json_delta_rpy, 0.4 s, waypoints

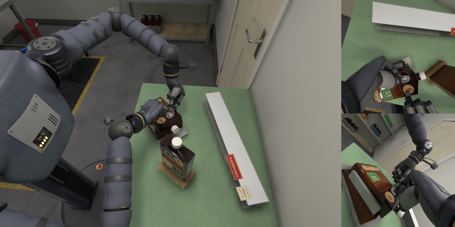R 421 188 137, 45 31 -84, 22 87 44, 0, tips 21 44 81, 17 47 124, 6 44 75, -10 40 66, -22 39 60. L 460 230 122, -29 -75 -59, -53 -38 75, 0, tips 15 -42 124, 17 -53 125, 6 -45 63, -10 -42 56, -22 -41 51. Camera 508 -240 726, -7 59 -80, 100 8 -3

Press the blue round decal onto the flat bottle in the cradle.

{"right": {"position": {"x": 6.7, "y": 4.7, "z": -1.0}, "rotation": {"roll": 0.2, "pitch": -0.2, "yaw": -0.4}, "thumb": {"thumb_x": -0.2, "thumb_y": -0.2, "thumb_z": 0.2}, "index": {"index_x": 0.1, "index_y": 1.5, "index_z": 0.8}, "middle": {"middle_x": 0.3, "middle_y": -0.1, "middle_z": 0.2}, "ring": {"ring_x": 0.1, "ring_y": -0.7, "ring_z": 0.4}, "little": {"little_x": 0.1, "little_y": -0.7, "little_z": 0.7}}, "left": {"position": {"x": 2.1, "y": 0.0, "z": 0.2}, "rotation": {"roll": 0.5, "pitch": -0.1, "yaw": 0.7}, "thumb": {"thumb_x": 1.2, "thumb_y": -11.7, "thumb_z": -4.6}, "index": {"index_x": 1.8, "index_y": 11.5, "index_z": -4.6}, "middle": {"middle_x": 0.0, "middle_y": 0.0, "middle_z": -0.1}, "ring": {"ring_x": -0.1, "ring_y": -0.3, "ring_z": -0.1}, "little": {"little_x": 0.4, "little_y": 0.0, "little_z": -0.1}}}
